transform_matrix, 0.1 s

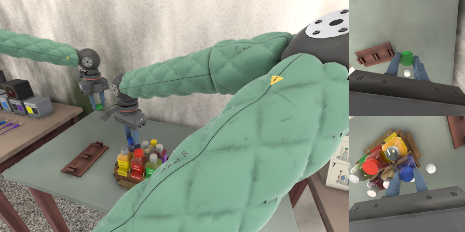R 608 -150 138, -1 0 -100, 33 94 0, 31. L 751 97 170, 0 0 -100, 87 -50 0, 31. Camera 135 -451 556, 83 24 -50, 29 -96 2
right matrix: -0.944 0.329 -0.005 0.608 0.329 0.944 -0.001 -0.150 0.005 -0.003 -1.000 0.138; gripper: 0.031
left matrix: 0.499 0.867 -0.004 0.751 0.867 -0.499 -0.001 0.097 -0.003 -0.003 -1.000 0.170; gripper: 0.031

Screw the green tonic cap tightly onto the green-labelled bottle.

right matrix: -0.752 0.659 0.002 0.608 0.659 0.752 0.001 -0.149 -0.001 0.002 -1.000 0.138; gripper: 0.025
left matrix: 0.499 0.867 -0.004 0.751 0.867 -0.499 -0.001 0.097 -0.003 -0.003 -1.000 0.171; gripper: 0.025
